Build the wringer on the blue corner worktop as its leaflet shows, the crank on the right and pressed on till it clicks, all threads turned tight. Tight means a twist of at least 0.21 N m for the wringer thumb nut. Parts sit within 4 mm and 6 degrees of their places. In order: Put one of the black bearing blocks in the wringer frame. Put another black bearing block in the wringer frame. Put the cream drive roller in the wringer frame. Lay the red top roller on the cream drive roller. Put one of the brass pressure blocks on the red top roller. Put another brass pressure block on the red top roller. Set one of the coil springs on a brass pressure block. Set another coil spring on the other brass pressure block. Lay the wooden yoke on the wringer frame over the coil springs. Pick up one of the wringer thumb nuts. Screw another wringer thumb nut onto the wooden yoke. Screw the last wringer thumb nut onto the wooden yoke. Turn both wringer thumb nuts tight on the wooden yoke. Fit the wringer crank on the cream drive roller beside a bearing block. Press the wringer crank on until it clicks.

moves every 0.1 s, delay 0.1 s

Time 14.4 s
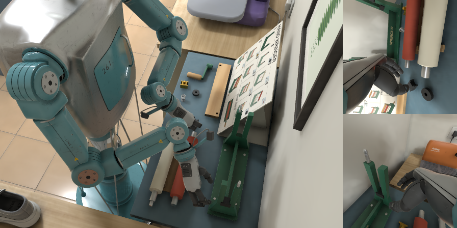C553 R527747366555583495479508403053t515513624i521580625m504581625e438722374 L516765446528583548423490563035t515478624i521428625m504428625e499710509

L506518511
L507522514
L507520512
L506516509
L504512507
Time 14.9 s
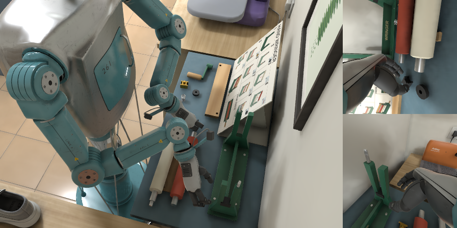C553 R527747366555583495479508403053t515513624i521580625m504581625e438722374 L519774451528583548423490563035t515478624i521428625m504428625e498711514

L501506504
hold
hold
hold
Lt500496500i500504500m500505500
hold
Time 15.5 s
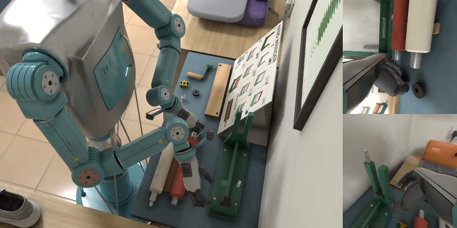C553 R527747366555583495479509403053t515513624i521580625m504581625e438722374 L519776452528583548423490563033t515477624i521428625m504429625e498712514

Li500504500m500505500
Lt500497501i500504500m500505500
Li500504500m500505500
Lt500497500i500504500m500505500
Lt500500499i500504500m500500499
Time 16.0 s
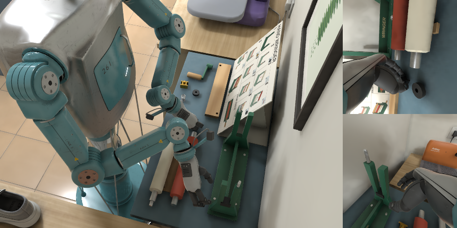C553 R527747366555583495479508403053t515513624i521580625m504581625e438722374 L519776452528583548423490563023t515474625i521435625m504436626e498712514

Li500505500m500499499
Lt501494499i500502499m500503499
Lt501485497i500505498m500506499
Lt502478494i500509496m500508498
Li499512496
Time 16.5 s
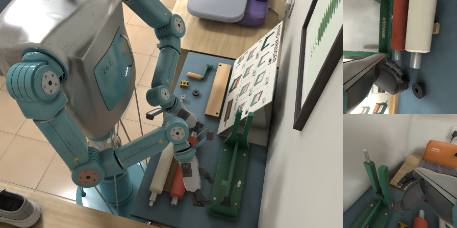C553 R527747366555583495479508403053t515513624i521580625m504581625e438722374 L519776452528583548423490563020t515472624i521436625m504437625e498712514

R496502504498496501500 L501497500m500508497
R489504512495489503500 L500492500e505496500
R483506518493483504500 L502479500501503500500e510491504
R481507521491479505500 L504461500501508500500e516485510
R481507522490477506500 L511448499501513500500e522477515
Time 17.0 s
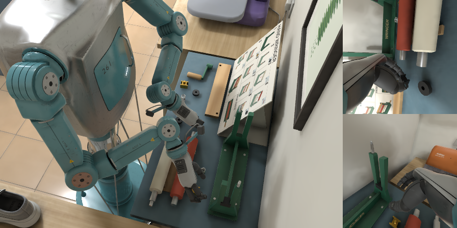C553 R521749373551586499501498400053t515513624i521580625m504581625e431723370 L520767452531583546427490567020t515471624i520436625m504438625e502708517

R482506521490477506500 L519442497501518500500e526469517
R484506519491477506500 L525441494501523500500e527462519
R484506518491477506500 L528442492502526500500
R484506518491477507500 L530443489501527500500
R485506518490477507500 L530444487500527501500
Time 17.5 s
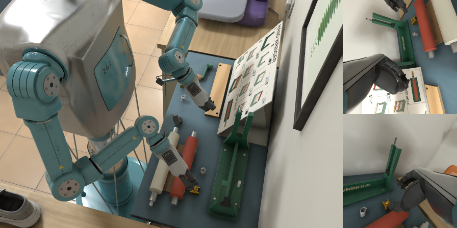C553 R511752384540592502544483412053t515513624i521580625m504581625e422721361 L534736448548582531461488591020t515471624i520436625m504438625e515688527

R485506519490477506500e494492483 L532445484500527501500
R484506520491477506500 L534448480500527501500
R483506521491477506500 L535456475499526501500
R481508523491477506500 L535468470499523501500t500481494
R479509526491478507500 L530484471498518501500
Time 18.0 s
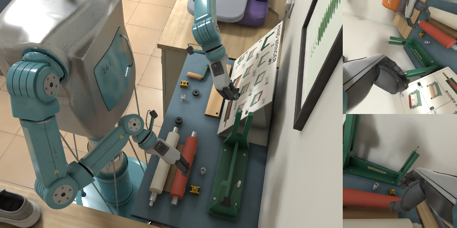C553 R502756395529596500578476443053t515513624i521580625m504581625e419718355 L552711435555583505508488599020t515471624i520437625m504438625e522669527

R477510529491478507500 L521503476498513500500
R478510528492480506500e500499498 L512511486499507500500
R481509523494485504500e501500500 L504508495
R487506515497491503500 Lm501509496
R494503507499496501500 L499501500500500499500
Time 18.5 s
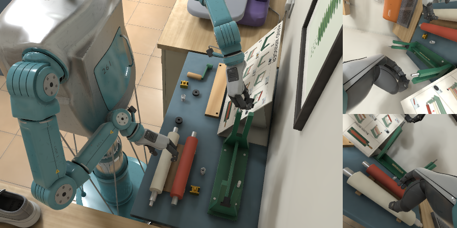C553 R491761408521598495594479473053t515513624i521580625m504581625e419718354 L558713427555583497520490597020t515471624i520437625m504437625e523669522

hold
hold
hold
L500500501498504500500
L499502502497508500500
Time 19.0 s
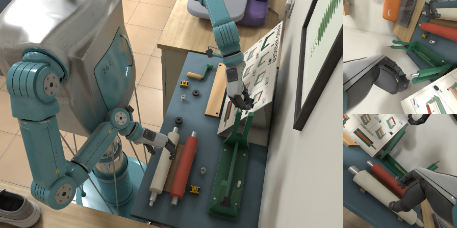C553 R491761408521598495594479474053t515513624i521580625m504581625e418718354 L558713427556583495523491597019t515471624i520437625m504438625e523669522

L499511502497507500500
L499520501e498507502
L500521501
L500519500
L500520500
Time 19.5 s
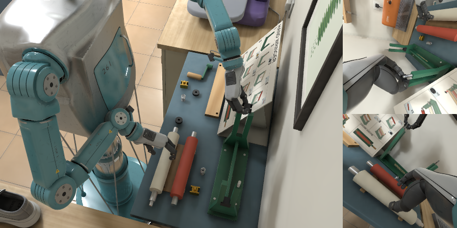C553 R491761408521598495594479474053t515513624i521580625m504581625e418718354 L558721428555583489529493596019t515471624i520437625m504438625e522673524

L500524500
L500536500
L500547500
L500551500
L500548501
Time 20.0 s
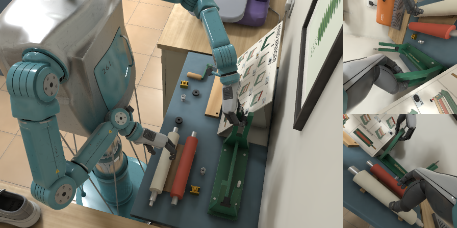C553 R491761408521598495594479474053t515513624i521580625m504581625e418718354 L558742428555583489529494596020t514471624i520437625m504437625e519683521

L499538501
L499528501
L500519500
L500512500
L500506501
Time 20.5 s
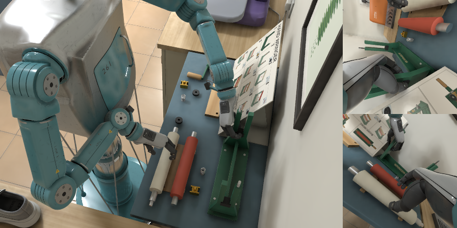C553 R491761408521598495594479474053t515513624i521580625m504581625e418718354 L557756428555583489528493596020t514471624i520437625m504437625e516689518

hold
hold
hold
R502510500500500501500 Lt501491498i500505499m500505498
R504520499 Lt501500500i500501500m500501500
R504523499 Lt500501500i500499500m500499500
